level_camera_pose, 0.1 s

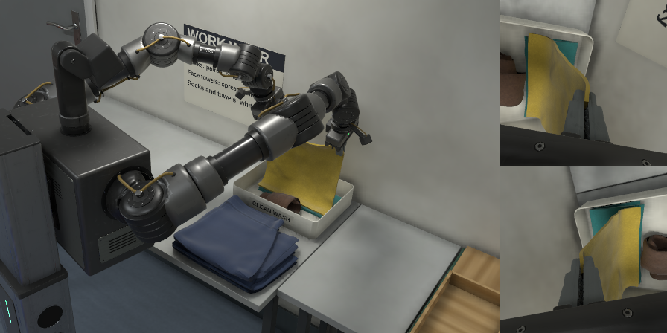R 314 870 1479, 13 91 41, -54 41 -74, 3. L 131 870 1613, 35 90 25, 54 -41 74, 3. Base. Camera 1847, 3 54 84, 100 -5 0
R579718620513591541446541426003 L533718653535590525554459574003 B500500500

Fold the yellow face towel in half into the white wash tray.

R581722623514589542447543427000 L535722657537589526553457573000
